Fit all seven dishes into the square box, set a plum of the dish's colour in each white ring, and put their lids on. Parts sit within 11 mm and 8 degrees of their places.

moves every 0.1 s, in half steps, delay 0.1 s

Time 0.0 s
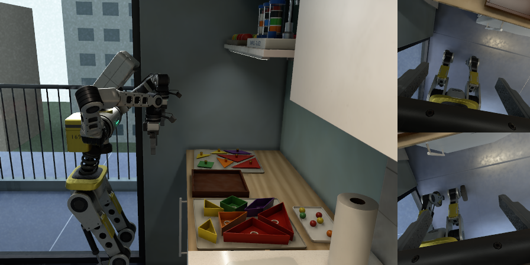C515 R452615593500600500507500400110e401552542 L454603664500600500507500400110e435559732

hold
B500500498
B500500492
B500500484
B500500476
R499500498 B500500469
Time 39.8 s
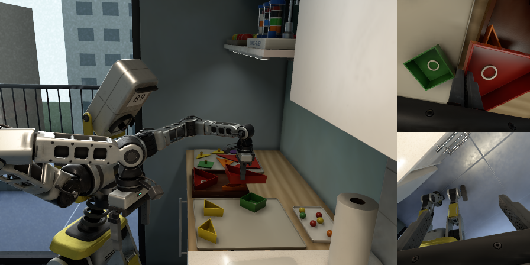C515 R460615429500600500461500408110e392552406 L549645590500600503488497599002e488597626

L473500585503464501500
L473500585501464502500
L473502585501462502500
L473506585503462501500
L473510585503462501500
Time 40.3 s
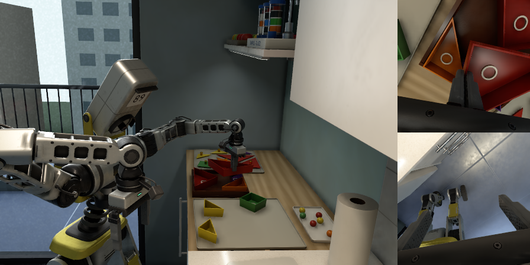C515 R460615429500600500461500408110e392552406 L541645613498600503454497589002e474601633

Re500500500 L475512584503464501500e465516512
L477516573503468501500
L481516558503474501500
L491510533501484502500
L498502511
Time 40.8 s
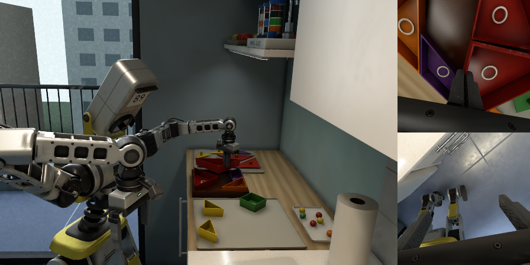C515 R460615429500600500461500408110e392552406 L535649634497600503429495570002e465604636

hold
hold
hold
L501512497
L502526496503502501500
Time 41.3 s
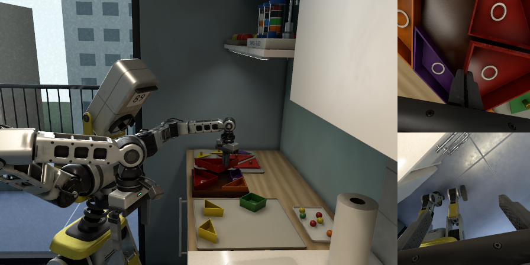C515 R460615429500600500461500408110e392552406 L535650636496600503427495568002e465604636

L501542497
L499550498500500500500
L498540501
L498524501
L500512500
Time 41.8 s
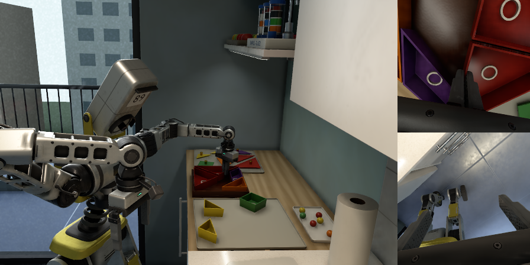C515 R460615429500600500461500408110e392552406 L535661635496600504427495569002e465604636

L502506499500500500512
hold
hold
hold
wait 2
L500474500
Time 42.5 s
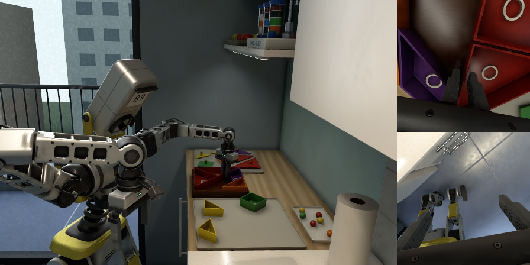C515 R460615429500600500461500408110e392552406 L535662635496600504427495569014e465603636

L498448494500502500500
L489446462500512500500e496506501
L482458426500524500500e489508502
L476476403500528500500e496506501
L473492395500528500500
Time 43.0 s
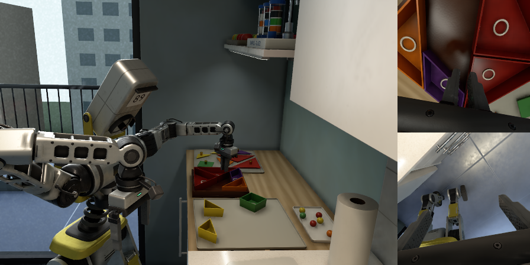C515 R460615429500600500461500408110e392552406 L532651624497600504436495577014e464604636

L472500394498530501500
L473502391498530501500
L473502391498530501500
L473502391498530501500
L473502391498530501500
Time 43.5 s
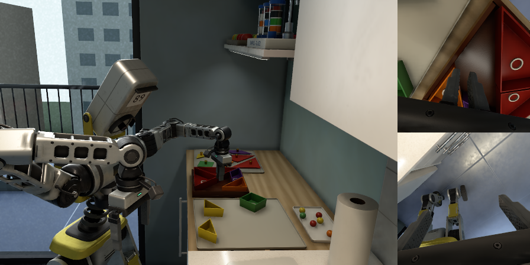C515 R460615429500600500461500408110e392552406 L525651595499600505460495592014e467603635

L474502392500530500500
L474502392500530500500
L474504392498528501500
L474510392499528503500e578478451
L474516397498528501500e580476439
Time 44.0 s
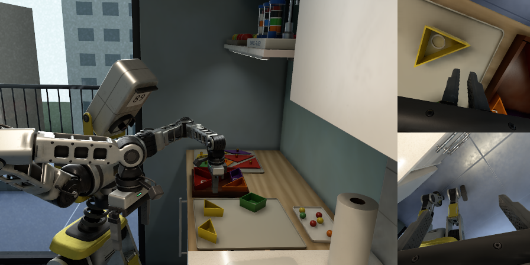C515 R460615429500600500461500408110e392552406 L517652565500600506487494599014e484599628

L480518412500524500500
L483518435500520500500
L490512463
hold
L500500500498500501500
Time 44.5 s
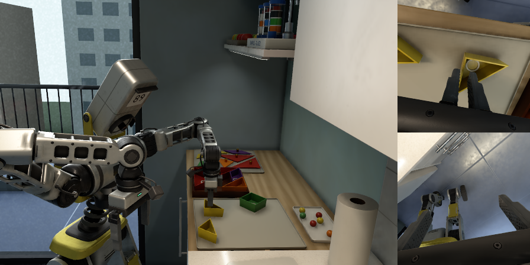C515 R460615429500600500461500408110e392551406 L513656547501600506504494600014e500595615

hold
hold
L503520501
L504538499
L503538501
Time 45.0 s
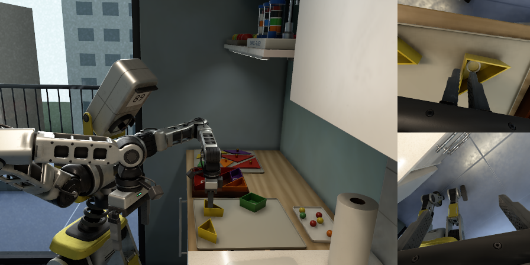C515 R460615429500600500461500408110e392552406 L513658547500600506504494600014e500596615

L500528500
L500516500
hold
hold
L500498500499502498486
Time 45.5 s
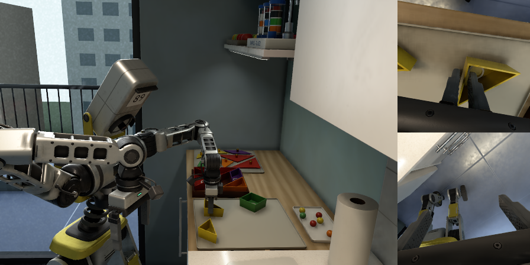C515 R460615429500600500461500408110e392552406 L514664547500600506504494600014e501598614

hold
L500500500500500500500
hold
hold
hold
hold
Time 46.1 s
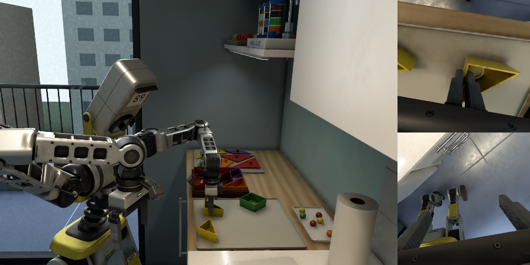C515 R460615429500600500461500408110e392552406 L514664547500600505505495600002e501598614

hold
L500482500
L500462500
L500446500
L502438506500502500500
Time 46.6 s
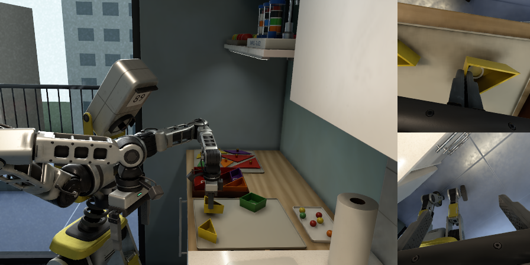C515 R460615429500600500461500408110e392552406 L514658547500600505505495600002e500597615

L509438532500512500500
L516446564500522500500
L521466589500526500500
L526486600500528500500
L527496605501528502500
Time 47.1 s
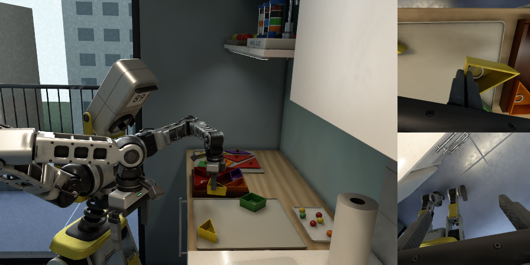C515 R460615429500600500461500408110e392552406 L517645563501600504521496598002e490596624

L527498605503528501500
L526500603502528499500
L527502605502530499500e439524524
L527502605502530499500e448524516
L527504605502528499500e457520512
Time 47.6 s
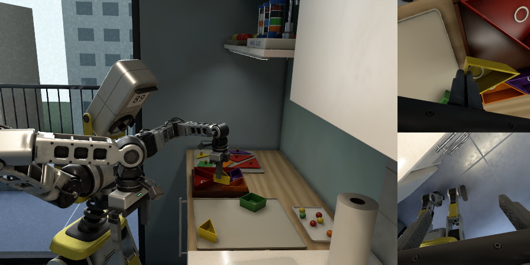C515 R460615429500600500461500408110e391552406 L525645591502600504546495589002e470602634

L526510603502528499500e467510508
L524516601501528502500e473510506
L521516585500526500500
L518516563502520499500
L511510534
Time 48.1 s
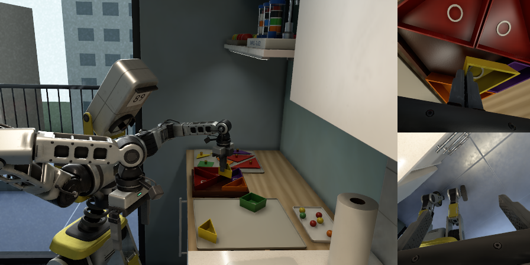C515 R460615429500600500461500408110e392552406 L531648617503600503566496575002e461606637

L504504509502504499500
L500500500
hold
L500502500
L502514499
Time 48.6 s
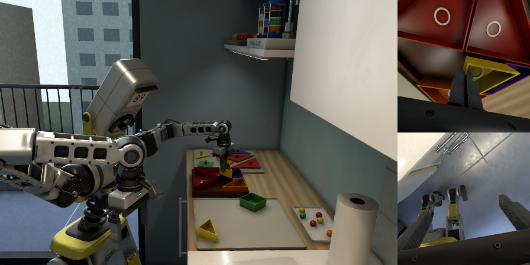C515 R460615429500600500461500408110e392552406 L531649620504600504568494573002e461606637

L502528499
L502542499497500499500
L500550500
L498542501
L500526500
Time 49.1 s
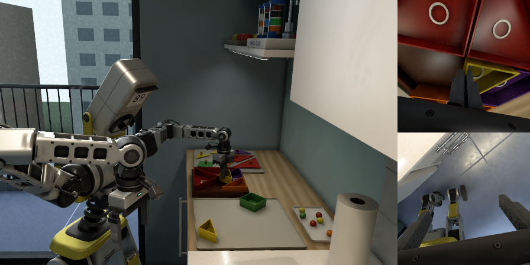C515 R460615429500600500461500408110e392552406 L532659620504600503568495573002e460605637

L500512500
L500504500500500500512
L500502500
hold
hold
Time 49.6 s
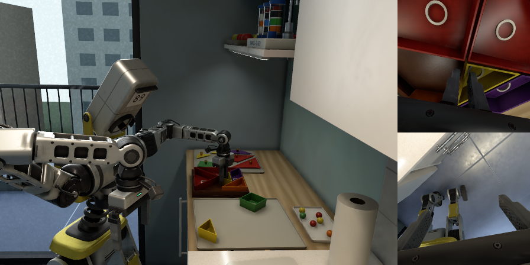C515 R460615429500600500461500408110e392552406 L532662620504600503568495573014e460605637

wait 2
L500472500e502506499
L500448493e506506498
L499448460e515498497
L499462423503500501500e532492493
L501478401
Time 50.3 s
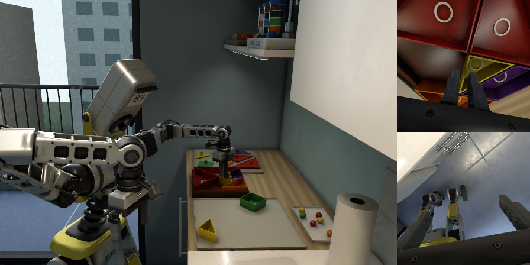C515 R460615429500600500461500408110e392552406 L532654616504600502568495573014e461606637

L500492392
L499498390
L499500390
L499504390
L499506390500502500500
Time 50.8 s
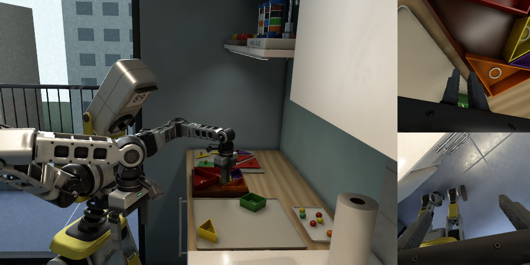C515 R460615429500600500461500408110e392552406 L532651588504600504568494573014e475601633

L500510392
L501514393e572476449
L500518411
L500518435
L498512465
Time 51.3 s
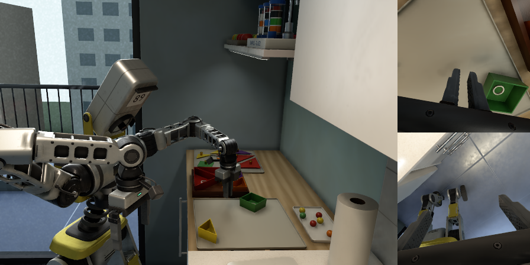C515 R460615429500600500461500408110e392551406 L532654559504600505569494572014e495595620

hold
L502500499
hold
L504500502
L521496510
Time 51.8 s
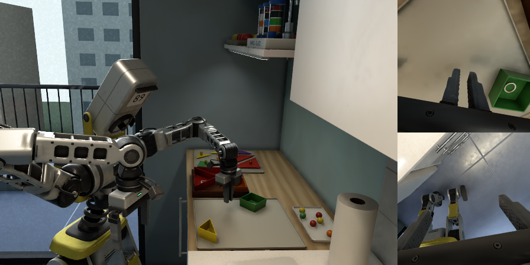C515 R460615429500600500461500408110e392551406 L532656555504600504569494572014e498595617

L544494519500502500500
L568496529
L583498534500504500500
L576502531
L558504526500502500500
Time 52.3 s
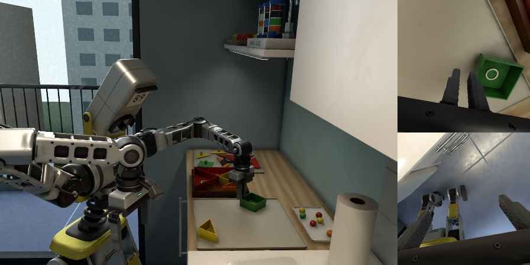C515 R460615429500600500461500408110e392551406 L548655561504600504570495571014e500595615

L532504515
hold
hold
hold
L500520500499500498500
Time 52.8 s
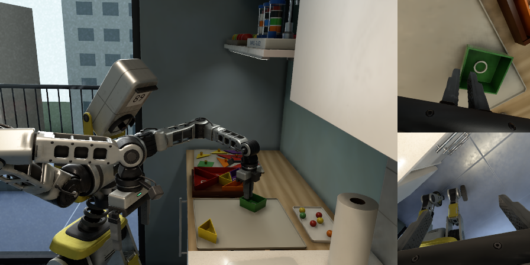C515 R460615429500600500461500408110e392551406 L553655564504600504571495570014e502595614

L499540498499502498500
L497540499
L500530500
L500516500
hold
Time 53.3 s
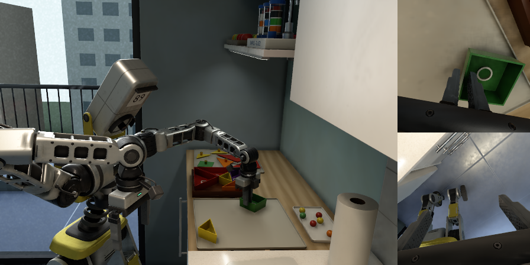C515 R460615429500600500461500408110e392551406 L553664564504600504571494570014e502597614

L500500500
L500500500500500500486
hold
hold
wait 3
L500482500e497488502
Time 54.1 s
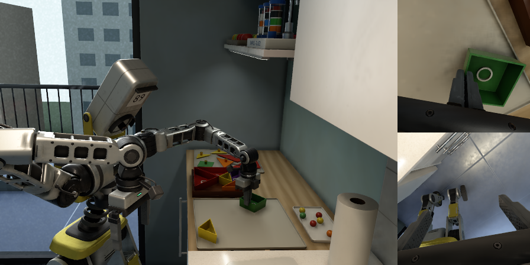C515 R460615429500600500461500408110e392551406 L553664564504600503571495570002e502598614

L500464500
L500446500
L496436505
L481436529500498500500
L466444557500496500500
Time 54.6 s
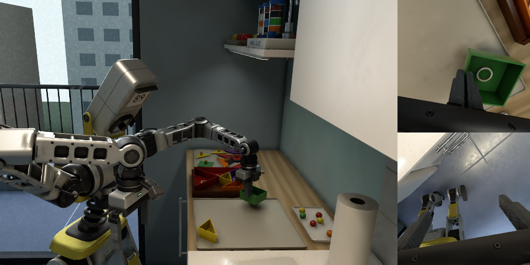C515 R460615429500600500461500408110e392552406 L553653564504600503571495570002e501594614

L451466578500496500500
L446488589501496502500
L444500593501494502500
L442504594
L442508594500496500500
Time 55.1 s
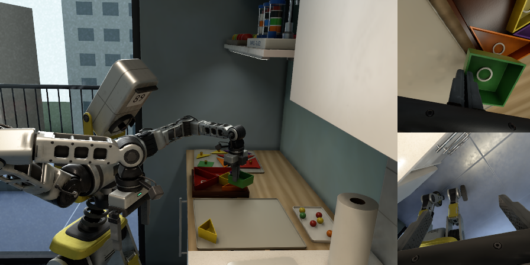C515 R460615429500600500461500408110e392552406 L540645585504600503568495573002e483598629

L445514590501494502500e415534531
L453518574e430530521
L465516555500498500500e441524513
L479510531
hold
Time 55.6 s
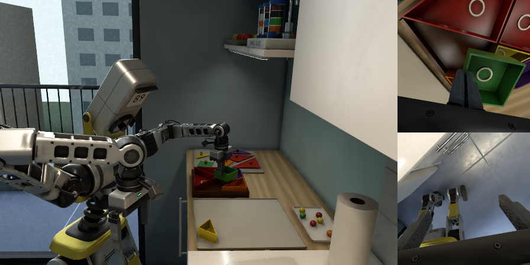C515 R460615429500600500461500408110e392551406 L526649606504600503566495575002e461607637

hold
hold
hold
hold
L508500516500486500500
L517500532500472500500
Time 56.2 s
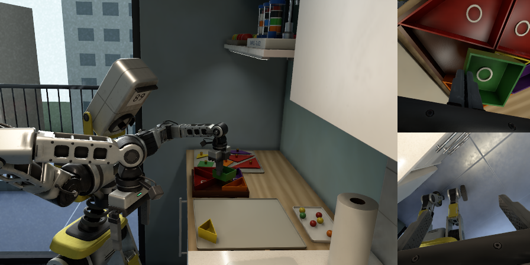C515 R460615429500600500461500408110e392551406 L526649608504600503566495575002e460607637

L521500539500468500500
L521500539502466499500
L521498539502466499500
L521498539502466499500
L521500539500466500500
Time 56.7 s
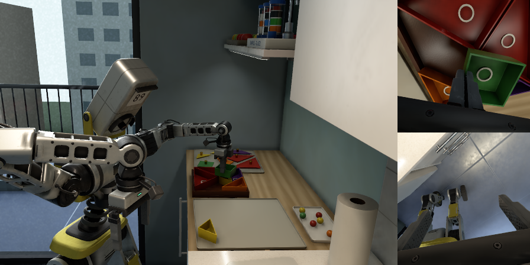C515 R460615429500600500461500408110e392551406 L531650617502600504541495591002e462606637

L519500540500466500500
L521500539502466499500e517502496
L521504539503466501500
L519512535503466501500
L516520530502468499500
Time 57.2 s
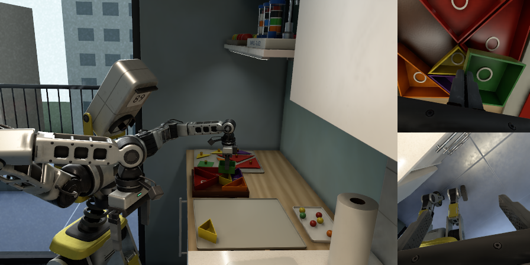C515 R460615429500600500461500408110e391552406 L537650628500600505509495599002e466605636

L511536519502480499500
L504548507
L501560504500498500500
L499568506
L499568506
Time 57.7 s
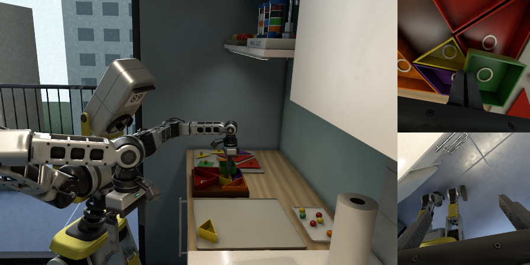C515 R458615428501600500461501408110e392551406 L539653632502600507493493599003e468603635

L496556505499502506511
L496552505499502506500
hold
hold
hold
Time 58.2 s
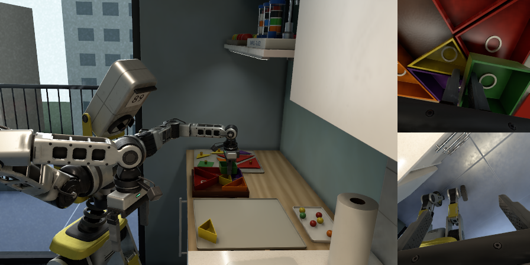C515 R459616428501600500461501408110e392552406 L539658632501600507493493600014e468604635

hold
L498518504497500502486
L497504502
L497502502
hold
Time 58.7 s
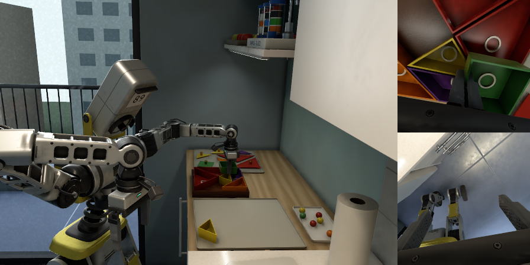C515 R460615429500600500461500408110e391552406 L539657632500600507493493600002e468604635

hold
hold
hold
hold
L497494499
L496484498500504500500
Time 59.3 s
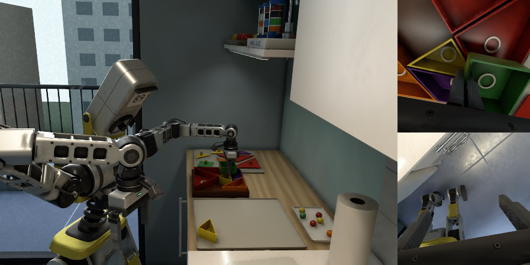C515 R460615429500600500461500408110e392552406 L539657632500600506493494600003e467604635

L491474482500516500500
L479472466500530500500
L473480456500536500500e479512504
L469492453498538501500e479512504
L468498452498538501500e481510503
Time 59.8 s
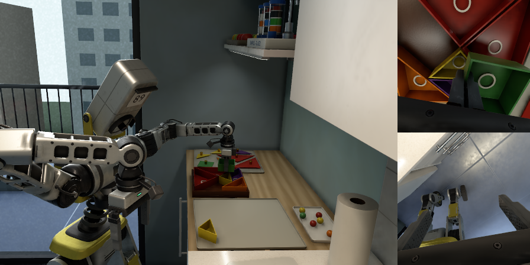C515 R460615429500600500461500408110e392552406 L534652625501600506515494599003e464605636

L467500450500536500500e481508503
L469502451500536500500e481508503
L469506451498538501500
L468508452498536501500
L468510452500536500500
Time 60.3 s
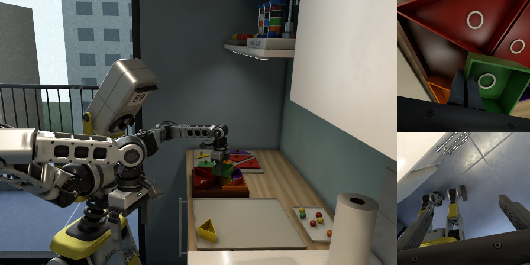C515 R460615429500600500461500408110e392551406 L525653611503600504549495587003e459607637

L470510455500534500500
L474510462500530500500
L484506477500518500500
hold
hold
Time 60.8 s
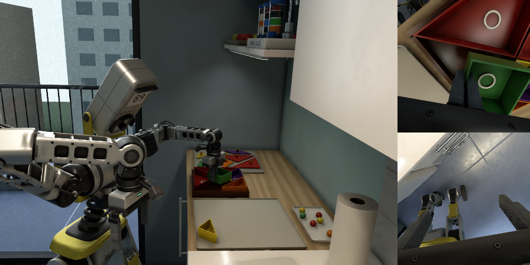C515 R460615429500600500461500408110e392551406 L519655602504600504569494572003e456607638

hold
hold
L504512499
L507526500
L504542499e502506499
L500550500
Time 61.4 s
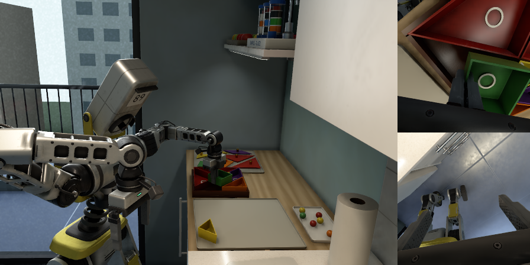C515 R460615429500600500461500408110e392551406 L520659602504600504568495573003e456607638

L500542500
L500526500
L500512500
L500506500500500500511
hold
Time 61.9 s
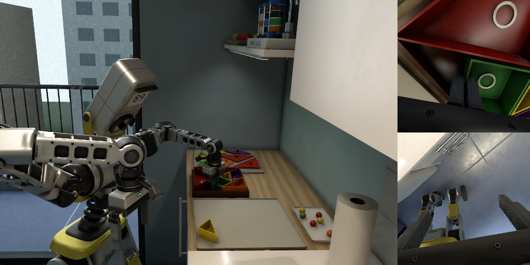C515 R460615429500600500461500408110e392551406 L520667602504600504568495573004e456607637

hold
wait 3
L500484500
L500464500
L500446500
L498440494
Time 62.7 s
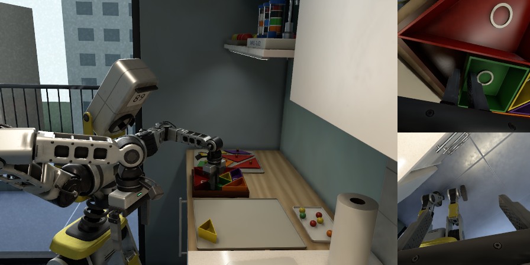C515 R460615429500600500461500408110e392551406 L520663602504600504568495573014e456607637

L498448461499508503500
L495460424501518504500e554490491
L495478402501522504500e569486485
L495492395498522504500
L493500392498522504500
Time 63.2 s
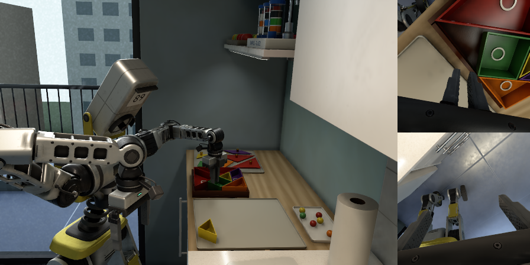C515 R460615429500600500461500408110e392551406 L519651588502600504576496565014e466605636

L493500392498522504500
L493500392498522504500
L493500392496522505500
L493500392496522505500
L495500392497522502500
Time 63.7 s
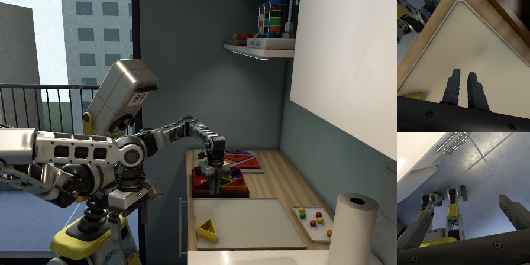C515 R460615429500600500461500408110e392551406 L517651558499600502588500547014e490596624

L493504392497522502500e574472417
L493506392495522503500e567476410
L494508394497522502500e559482405
L493514396497522502500
L494518412497518502500
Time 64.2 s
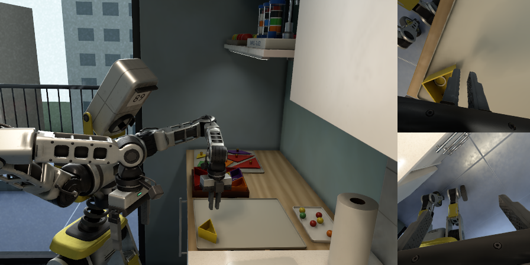C515 R460615429500600500461500408110e392551406 L516652529496600500596504528014e511589600

L497516435497514502500
L498510465
hold
hold
L501500502
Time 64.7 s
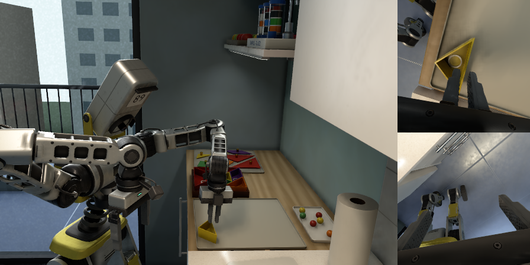C515 R460615429500600500461500408110e392552406 L515655514494600499598506518014e517590586

L500504500500502500500
L501522502
L501538502500502500500
L501540502
L498530501
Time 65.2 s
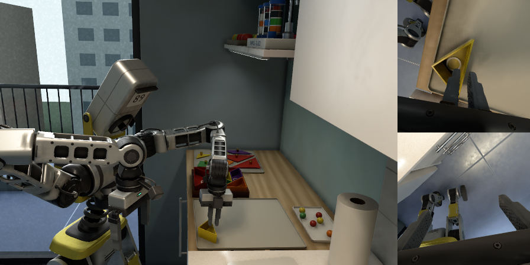C515 R460615429500600500461500408110e392552406 L515660514495600499598506517014e517592586

L500516500
hold
L500500500
L500498500500500500486
hold
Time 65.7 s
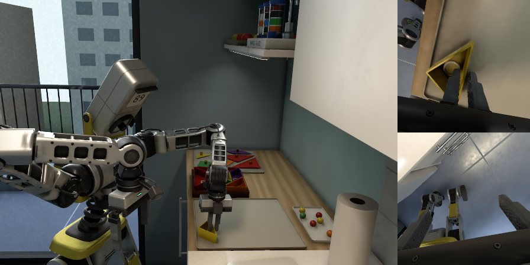C515 R460615429500600500461500408110e392552406 L515664514495600499598506516014e517594585

L500500500
hold
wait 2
L500482500
L500462500
L500446500
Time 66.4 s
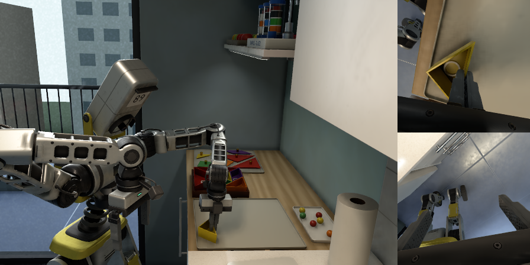C515 R460615429500600500461500408110e392552406 L515662514495600499598506516002e517594586

L499438503500502500500e494470509
L498442516500516500500e489468517
L499452532499530498500
L499468549499538498500
L498482559500538500500
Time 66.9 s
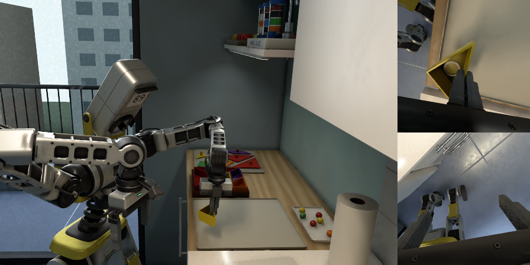C515 R460615429500600500461500408110e392552406 L515648518495600499600505505002e515587590

L499492563502538499500
L497496564502538499500
L497498564500538500500
L497500564500536500500
L498500562502536499500
